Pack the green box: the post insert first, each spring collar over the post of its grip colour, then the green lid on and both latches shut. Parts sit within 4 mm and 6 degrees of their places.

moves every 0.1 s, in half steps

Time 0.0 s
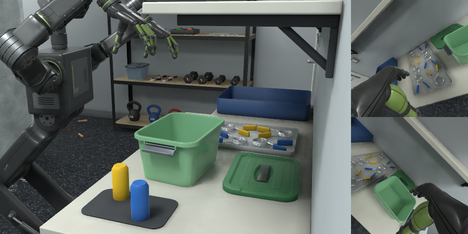C516 R471530531500600500599500486096t515488623i521606624m504606625r487607622l472604602e395527501 L485545623500600500401500514096t515512623i521394624m504394625r487393622l472396602e460515702

R497498504 L497498504
hold
Li501500500r500511501l500502501
Li502500500m501500500r500542494l502524507
Lm502500500r502564467l506554496
Li502500500r503552448l507562468
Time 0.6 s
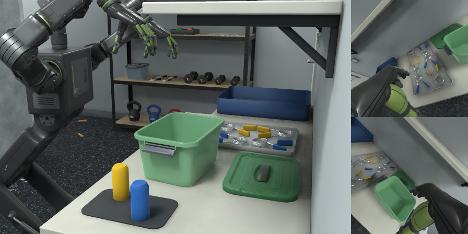C516 R470530531500600500599500486096t515488623i521606624m504606625r487607622l472604602e395527501 L485545623500600500401500514096t515512623i523395624m505394625r488435615l474421609e460515702

Lr502525453l504539454
Lr501504475l501512464
Ll500500485
Lr500500497l501500497
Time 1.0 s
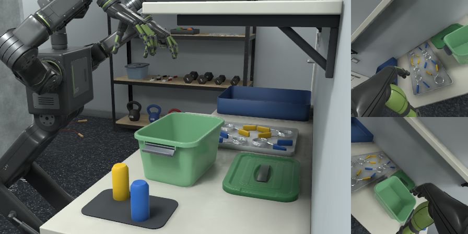C516 R470530531500600500599500486096t515488623i521606624m504606625r487607622l472604602e395527501 L485545623500600500401500514096t515512623i524395624m506394625r490460568l478461563e460515702

Ll501500498
Ri501500500r500489501l500498501 Ll501500498
Ri502500500m501500500r500458494l502476507
Rm502500500r502436467l506446496 Ll500500498
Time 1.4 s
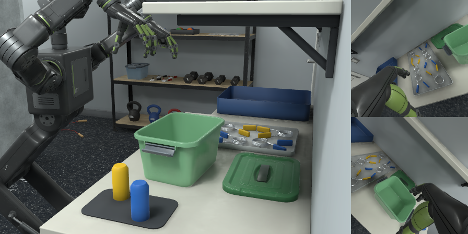C516 R470530531500600500599500486096t515488623i522605624m504606625r487579621l473591608e395527501 L485545623500600500401500514096t515512623i524395624m506394625r490460566l479461561e460515702

Rm502500500r503448447l507438468
Ri501500500r502475456l504461454
Rr501496478l502488462
hold
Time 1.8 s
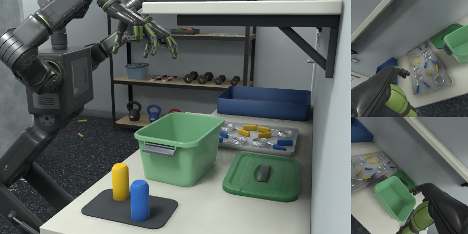C516 R470530531500600500599500486096t515488623i524605624m506606625r490539571l478539563e395527501 L485545623500600500401500514096t515512623i524395624m506394625r490460566l478461560e460515702

Rt500501500i500498501m500499500r500501495l501500494
R496506500t500503501i500495501m500498500
R494522497500502500500t500511503i500492502m500494501r500500496l500500497
R489544492500504500500t500509501i500494500m500490500r500500499l500500499 L498498501
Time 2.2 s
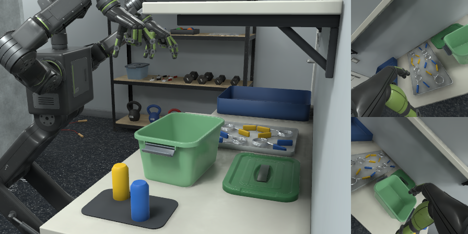C516 R470533530500600500599500485092t515494625i524599626m506603626r490540566l479539559e394528500 L485545623500600500401500514096t515512623i524395624m506394625r490460566l478461560e460515702

R485562490500504500500i500495500m500494500
R484574486500504500500t500508499i500490499m500489499l500500501
R483582484500506500500t500509500i500489500m500488500
R483586484500506500500t500511500i500489500m500488500
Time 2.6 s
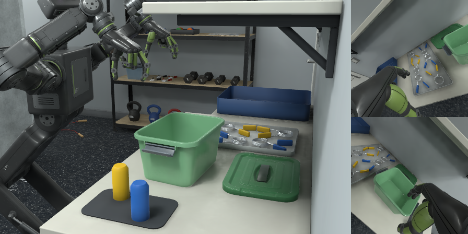C516 R467551527500600500598500481068t515504625i523588625m506589625r490540566l479539559e388539496 L485545623500600500401500514096t515512623i524395624m506394625r490460566l478461560e460515702

R481588485500506500500t500511500i500488500m500488500
R481582485500506500500t500510500i500489500m500488500
R484572486498506501500t500509500i500488500m500488500
R488558490t500509500i500488500m500488500
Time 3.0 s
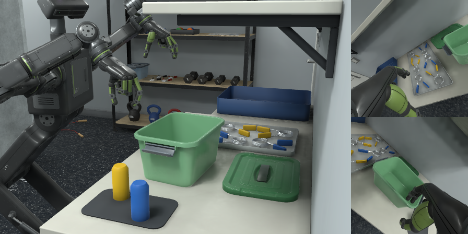C516 R463569523500600500597500477042t515516625i523574626m506574625r490540566l478539559e380550494 L485545623500600500401500514096t515512623i524395624m506394625r490460566l478461560e460515702

R490542494500502500500t500509500i500495500m500495500
R494522497t500509500i500495500m500495500
R496506500t500505499i500496499m500496499r500500499
Rt501515496i499489498m500490497r500500497l500500498
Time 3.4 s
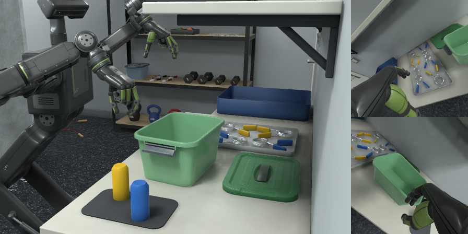C516 R462573522500600500597500476026t515526624i523566625m506567625r490540566l478539559e376554494 L485545623500600500401500514096t515512623i524395624m506394625r490460566l478461560e460515702

R499498503t500506498i500497499m500497499r500500499l501500500
Rt500498501i500502501m500501501r500500501
Rt499494502l500500501 B501498499
Rr500500501 B505492497
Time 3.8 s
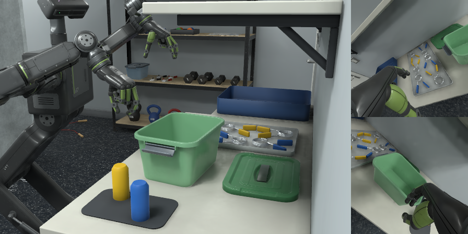C516 R462573522500600500597500476023t515527624i523566626m506566625r490540566l479539559e376554493 L486545623500600500401500515096t515512623i524395624m506394625r490460566l478461560e460515701

B511484495
B517476493
B521469490
B525463488
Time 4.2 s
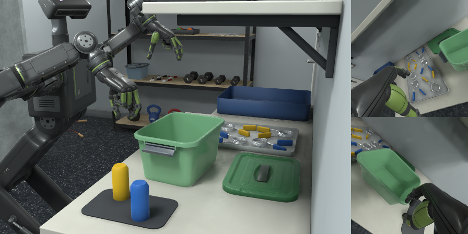C516 R466573507500600500596500473024t515527624i523566626m506566625r490540566l478539559e378554483 L491545607500600500401500517096t515512623i524395624m506394625r490460566l478461560e467515689

B529457486
B532452484
B534449483
B537446482
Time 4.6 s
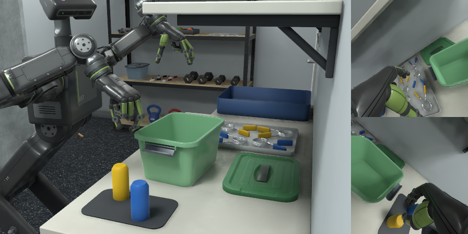C516 R471573479500600500595500469024t515527624i523566626m506566625r490540566l478539559e382554461 L501545578500600500402500522096t515512623i524395624m506394625r490460566l478461560e480515662

B538444481
B537444481
B537444482
B537445482
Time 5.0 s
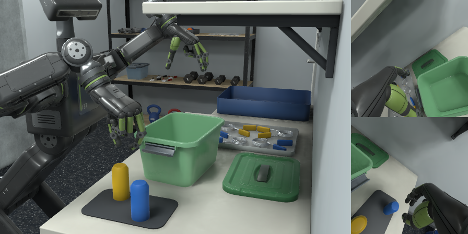C516 R475574447500600500593500463024t515527624i523566626m506566625r490540566l478539559e385554434 L511545544500600500404500528096t515512623i524395624m506394625r490460566l478461560e494515629

B534449483
B532453485
B529457486
B525463488
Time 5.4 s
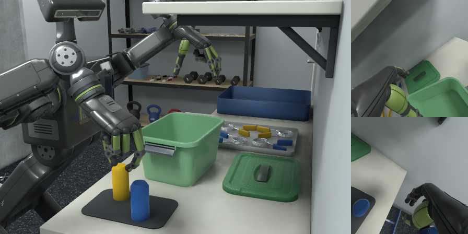C516 R477574420500600501591500459024t515527624i523566626m506566625r490540566l478539559e387554410 L517546515500600500405500532096t515512623i524395624m506394625r490460566l478461560e505515601

B521469490
B516476492
B511484494
B506492497
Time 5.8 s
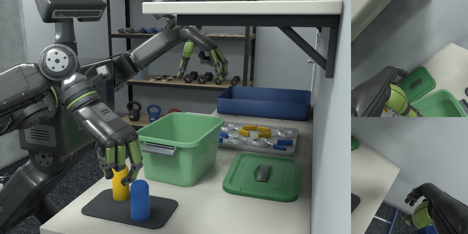C516 R477574408500600501590500457024t515527624i523566626m506566625r490540566l478539559e387554398 L520545502500600500406500534096t515512623i524395624m506394625r490460566l478461560e510515586

hold
hold
hold
hold
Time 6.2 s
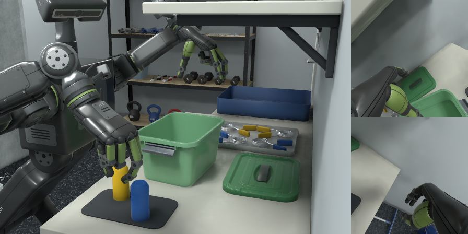C516 R477573409500600500590500457024t515527624i523566626m506566625r490540566l478539559e387554398 L520545503500600500406500534096t515512623i524395624m506394625r490460566l478461560e510515585

hold
hold
hold
hold
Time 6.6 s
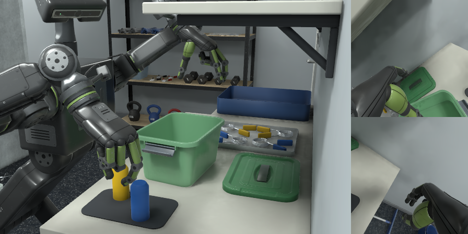C516 R477574408500600500590500457024t515527624i523566626m506566625r490540566l478539559e387554398 L520545502500600500406500534096t515512623i524395624m506394625r490460566l478461560e510515585

L489514492498504501500t500499500i500501500m500501500
L479532477498510501500t500496501i500503501m500504500
L471550463498514501500t500494502i500506502m500503501r500499499l500500499
L463562452498518501500t500495501i500505501m500504500r500499500
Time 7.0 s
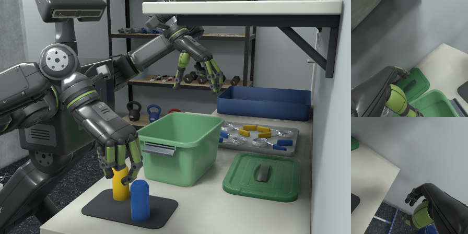C516 R477573408500600500590500457024t515527624i523566626m506566625r490540566l478539559e387554398 L515554496499600499409499542095t515508624i524399626m506397626r490460566l478461559e512517581

L456572446497520504500t500494502m500501500
L455576445497522504500t500488502i500505501m500505500r500500498l501500498
R499498503 L454576443495522503500t500497500i500502500r500501500l501500501e511530449
L451572438495522503500i500503500m500504500e508530442
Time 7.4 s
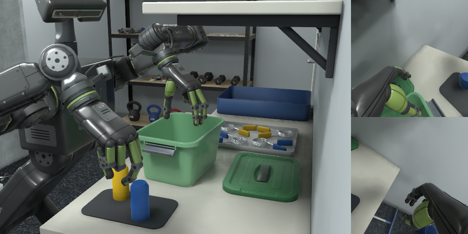C516 R477574408500600500590500457024t515527624i523566626m506566625r490540566l478539559e387554398 L505571482496600497417498556082t515500626i524404626m506402626r490460565l479461559e516524571

L447566435497522504500t500502499i500501499m500504500r500500501e504532435
L446560432497524504500t500499499i500507499m500504499e498532428
L441552427497524504500i500503499m500504499e492530425
L440544425497522504500t500492500i500504500m500505500e487530423
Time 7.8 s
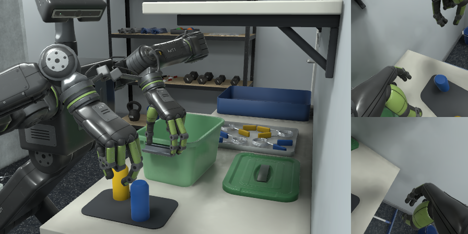C516 R477574408500600500590500457024t515527624i523566626m506566625r490540566l478539559e387554398 L492584466493600497429497570077t515500625i524409625m506406625r490460566l479461560e515530555

L442538429497520504500t500496500i500505500m501505500e481528426
L447532433496518505500t500496500m501505500e479526434
L457524448496516502500t500497500i500505500m500505500
L471516468498510501500t500497500i500503500m500505500
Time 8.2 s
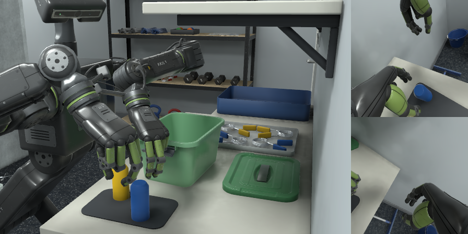C516 R477574408500600500590500457024t515527624i523566626m506566625r490540566l478539559e387554398 L482591452490599497439496579066t515494625i524414625m506412625r490460566l479461560e511536541

L486506487498504501500t500496500
L496500497t500496500i500503500l500500499
Lt500488500i500507500m500506500r500500497l500500498
Lt500498500i500501500m500502500r500499500l500500499
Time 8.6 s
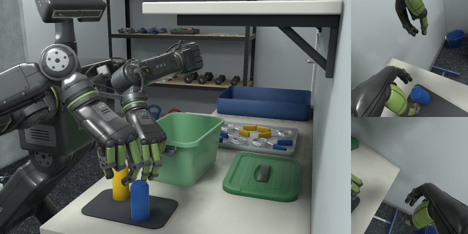C516 R477574408500600500590500457024t515527624i523566626m506566625r490540566l478539559e387554398 L481591451490599497439496579053t515486625i524420625m506418625r490460565l479461559e511537539

Lt500502500i500498500m500499500r500500501l500500501
Lm500497500l500500501
L498496505
L498494505i500499500
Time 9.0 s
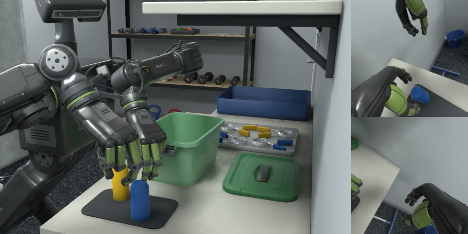C516 R477574408500600500590500457024t515527624i523566626m506566625r490540566l478539559e387554398 L481591451490599496439496579060t515491625i524416625m506416625r490460566l478461560e511537539

hold
hold
hold
L498516501
L499534498500502500500
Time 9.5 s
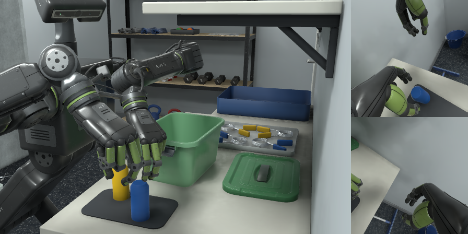C516 R477574408500600500590500457024t515527624i523566626m506566625r490540566l478539559e387554398 L481592451490599496439497579060t515491625i524416625m506416625r490460566l478461560e511538539

L499546498e507542492
L500550500e506552490
L499546503e505548493
L499534503e504544495
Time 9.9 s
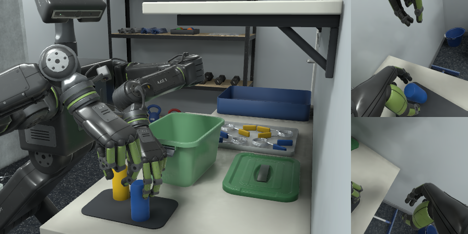C516 R477574408500600500590500457024t515527624i523566626m506566625r490540566l478539559e387554398 L481603451489599497440496580060t515491625i524416625m506415625r490460566l478461560e512547538

L499516503
hold
hold
Lt500495500i500506500m500506500
Lt500489500i500512500m500512500
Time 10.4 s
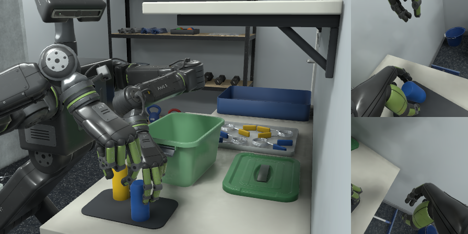C516 R477574408500600500590500457024t515527624i523566626m506566625r490540566l478539559e387554398 L481605451490599497440496580059t515490625i524417625m506416625r490460566l478461560e513550538

Li500512500m500512500
Lt500489500i500512500m500512500
Lt500489500i500503500m500512500
Lt500494498i499503499m500502499r500500499
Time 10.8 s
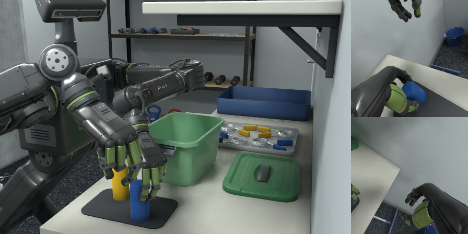C516 R477574408500600500590500457024t515527624i523566626m506566625r490540566l478539559e387554398 L481605450490599497440496580039t515482625i524428626m507429626r490460566l478461560e513550538

Lt501479495i499509498m499506497r500500497l501500498
Lt503467489i498515496m499512494
Lt503465488i498517495m499515494r500500497l501500497
Lt503464488i498520495m500518494r500500497
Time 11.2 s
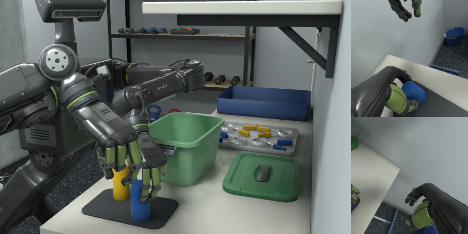C516 R477574408500600500590500457024t515527624i523566626m506566625r490540566l478539559e387554398 L481605451490599497440496580037t515479624i524428625m506428625r490460563l479461557e513550538

Li498521494r500500497l501500497
Lr500500497
Lr500500497l500500498
L499494503i497520495l500500498
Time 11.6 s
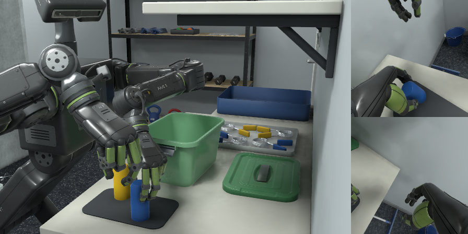C516 R477574408500600500590500457024t515527624i523566626m506566625r490540566l478539559e387554398 L481605451490599497440496580036t515480624i524428625m507428625r490460560l479461554e513550538

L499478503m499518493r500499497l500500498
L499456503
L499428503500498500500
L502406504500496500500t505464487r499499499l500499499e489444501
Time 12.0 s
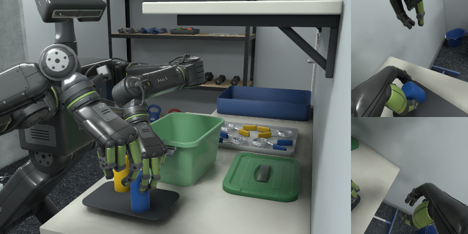C516 R477574408500600500590500457024t515527624i523566626m506566625r490540566l478539559e387554398 L481597450490599496439497579036t514480625i524429626m506429625r491459557l479461552e512546538

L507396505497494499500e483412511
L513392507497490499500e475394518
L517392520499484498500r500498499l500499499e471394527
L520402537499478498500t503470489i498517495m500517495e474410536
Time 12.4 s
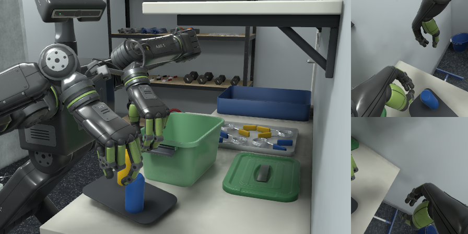C516 R477573408500600500590500457024t515527624i523566626m506566625r490540566l478539559e387553398 L484574452491599494433499574000t518452616i522444622m506444619r490458557l478460552e508525543

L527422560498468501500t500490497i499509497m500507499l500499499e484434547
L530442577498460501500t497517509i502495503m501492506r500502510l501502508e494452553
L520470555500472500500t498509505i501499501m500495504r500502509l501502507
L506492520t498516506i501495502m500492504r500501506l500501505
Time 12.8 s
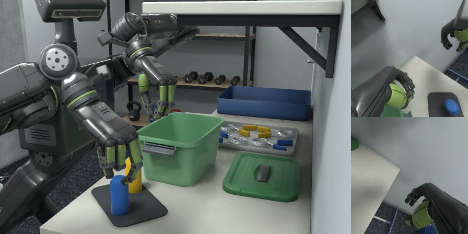C516 R477573408500600500590500457024t515527624i523566626m506566625r490540566l478539559e387553398 L490561465493599491418499557003t516460622i523441624m506442623r490459563l479461557e506514553

Lr500500502l500500502
L498498501500500500500t500508502i500496501m500496501r500500502l500500502
L496502502500506500500
L491508500500518500500t500504500i500498500m500497500
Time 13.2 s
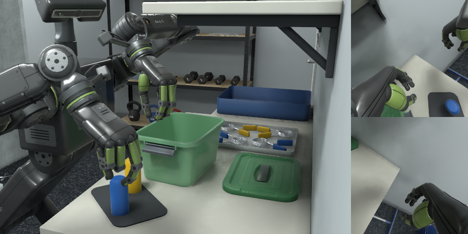C516 R477574408500600501590500457024t515527624i523566626m506566625r490540566l478539559e387554398 L490562464493599491418499558016t515468624i523437625m506438625r490459566l479461559e506515553

L483518498500530500500t500504500i500496500m500496500
L477526494500540500500i500497500m500497500
L472530490501548502500t500506500i500494500m500494500
L472532490501552502500t500503500i500497500m500497500
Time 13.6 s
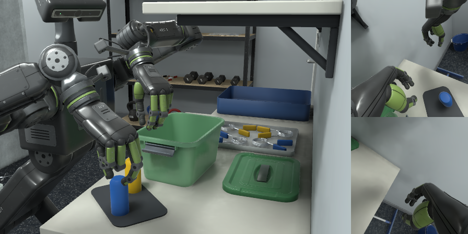C516 R477574408500600500590500457024t515527624i523566626m506566625r490540566l478539559e387553398 L485567463490599495438498579024t515473624i523433625m506433625r490459566l479461560e510521553

L469536489501552502500t500507500i500493500m500493500e517538493
L468536490500552500500t500503500i500497500m500497500
L465540489500554500500t500509500i500492500m500492500
L462544488500554500500t500503500i500498500m500498500
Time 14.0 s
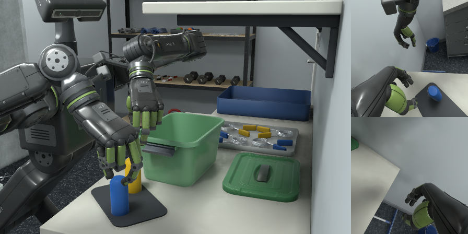C516 R477574408500600500590500457024t515527624i523566626m506566625r490540566l478539559e387554398 L478576460489599500474497597036t515479624i524427625m506427625r490459566l479461560e514531552

L462552488502546499500t500510500i500491500m500491500
L459560488502538499500t500502500i500498500m500498500
L465556489500528500500t500509500i500491500m500491500
L474542493500516500500
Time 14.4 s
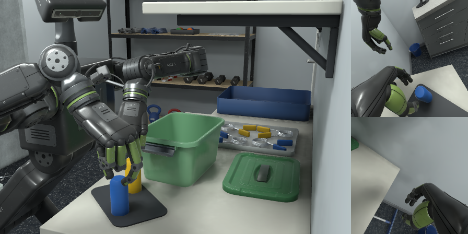C516 R477574408500600500590500457024t515527624i523566626m506566625r490540566l478539559e387554398 L470588457490599504504496600050t515485624i524421625m506421625r490459566l479461560e515542545

L486524499500506500500i500495500m500495500
hold
hold
hold
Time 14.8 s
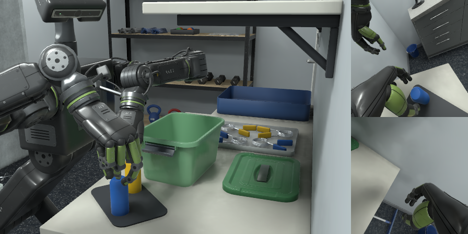C516 R477574408500600500590500457024t515527624i523566626m506566625r490540566l478539559e387553398 L468592456490599504507496600060t515491624i524416625m506416625r490459566l479461560e515544544

L498514501
L498532501
L499542503e500516496
L501546502498500501500
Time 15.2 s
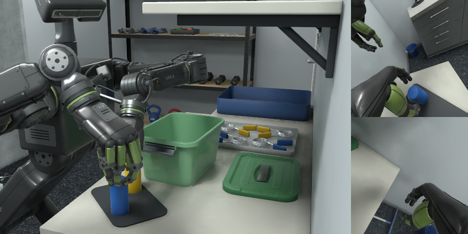C516 R477574408500600500590500457024t515527624i523566626m506566625r490540566l478539559e387554398 L468598456490599505507496600060t515491624i524416625m506416625r490459566l479461560e515546544

L501542502
L499532503
L499518503
hold
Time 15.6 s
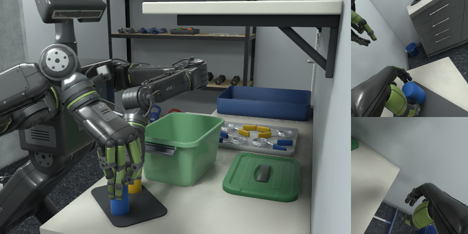C516 R477574408500600500590500457024t515527624i523566626m506566625r490540566l478539559e387554398 L468605456489599504507497600060t515491624i524416625m506416625r490459566l479461560e516550544

hold
Lt500493500i500506500m500506500
Lt500487500i500512500m500512500
Lt500487500i500512500m500512500
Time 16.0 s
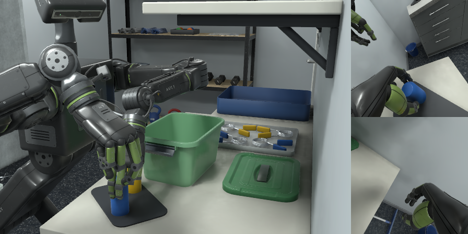C516 R477574408500600500590500457024t515527624i523566626m506566625r490540566l478539559e387554398 L468605456489599504507497600044t515483624i524424625m506424625r490459566l479461560e516551544

Lt500489500i500512500m500512500
Lt500504500i500506500m500508500
Lt501489498i499506498m500504498r500500499l500500499
Lt502474493i498510497m500508496r500500497l501500497
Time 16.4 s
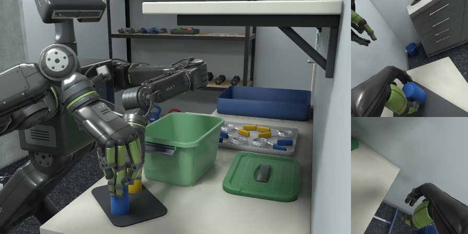C516 R477574408500600500590500457024t515527624i523566626m506566625r490540566l478539559e387554398 L468605456489599504507497600039t515483624i524429625m506429625r490459566l478461559e516550544

Lt504461488i498513496m500511495
Lt503465489i498515496m500513495r500500497
Lt503465488i498519495m499517494r500500497l501499497
hold
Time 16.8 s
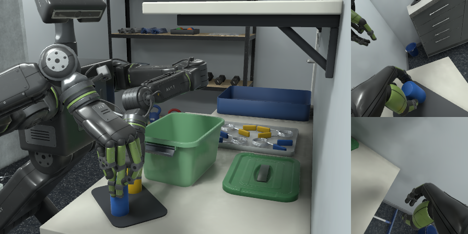C516 R477574408500600500590500457024t515527624i523566626m506566625r490540566l478539559e387554398 L468605456489599504507497600037t515480624i523428625m506428625r490459562l479461555e516551544

Lr500500497
Lr500500497l500500498
L496496502
L487486505r500499497l500500498
L478476505
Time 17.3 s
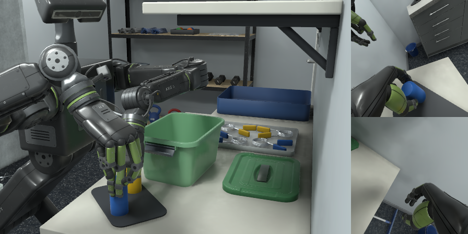C516 R477574408500600500590500457024t515527624i523566626m506566625r490540566l478539559e387554398 L467604456489599504507497600036t514479624i523428625m505428625r490459558l479460553e515550543

L476474506
L480476506r499499498l500499499
L488484504
hold
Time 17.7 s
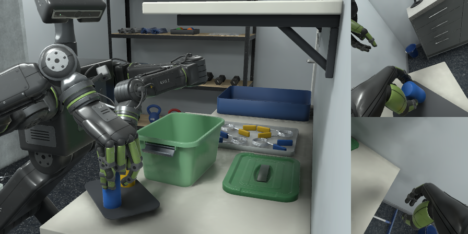C516 R477574408500600500590500457024t515527624i523566626m506566625r490540566l478539559e387554398 L463600457489599504507497600036t514480624i523428625m505428625r490458556l479459551e514547542

hold
Lr500499500l500499500
L497494504
L497474504502498499500
L499450503502492499500
